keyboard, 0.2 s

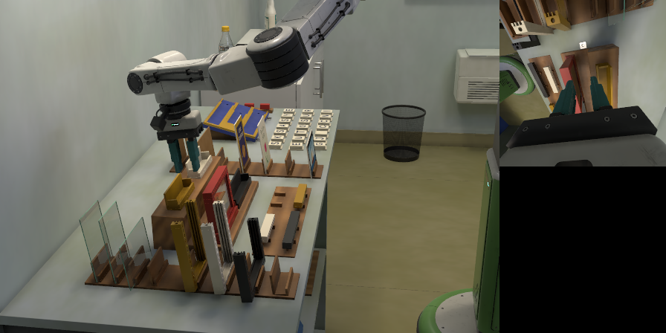R -158 577 1486, 13 99 -2, -98 13 17, 30. Base. Camera 778, -1 37 93, 100 3 0

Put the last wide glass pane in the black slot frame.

> a31 f5 s37
